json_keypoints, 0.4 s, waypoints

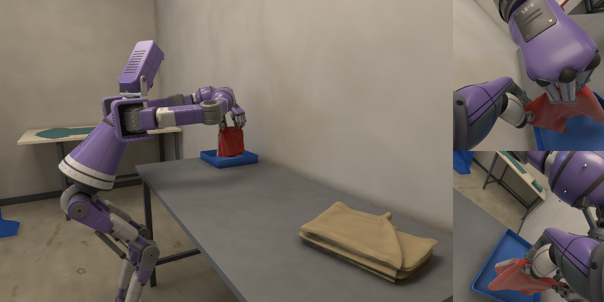R 583 16 1020, 16 -2 -99, 13 99 0, 0, tips 15 35 125, 21 50 126, 2 49 126, -13 49 123. L 686 15 1020, 16 2 -99, -12 99 0, 0, tips 17 -41 123, 22 -56 125, 4 -54 125, -13 -49 122. Base. Camera -173 -1498 1273, 45 87 -22, 89 -46 -1
{"right": {"points": [563.9, 18.6, 1138.2, 581.9, 5.7, 1019.8, 584.4, 25.5, 1019.7], "thumb": [14.8, 35.5, 125.0], "index": [21.4, 50.3, 125.7], "middle": [1.6, 49.3, 126.3], "ring": [-12.9, 49.0, 122.6]}, "left": {"points": [666.8, 13.3, 1138.8, 684.8, 25.4, 1020.3, 687.2, 5.5, 1020.4], "thumb": [17.1, -40.8, 122.9], "index": [22.0, -55.6, 125.1], "middle": [4.2, -54.2, 125.1], "ring": [-12.7, -49.1, 121.8]}, "base": [0.0, 0.0, 0.000]}

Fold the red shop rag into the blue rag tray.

{"right": {"points": [580.1, 24.9, 1132.4, 598.4, 12.1, 1014.1, 600.9, 32.0, 1014.0], "thumb": [19.0, 67.2, 111.5], "index": [18.8, 31.1, 116.6], "middle": [4.6, 38.6, 120.6], "ring": [-12.4, 47.2, 121.7]}, "left": {"points": [683.4, 19.5, 1133.0, 701.9, 31.8, 1014.6, 704.3, 11.9, 1014.6], "thumb": [18.0, -64.6, 111.8], "index": [20.2, -40.3, 118.5], "middle": [4.2, -46.8, 121.7], "ring": [-12.7, -50.9, 121.8]}, "base": [0.0, -0.5, 0.000]}
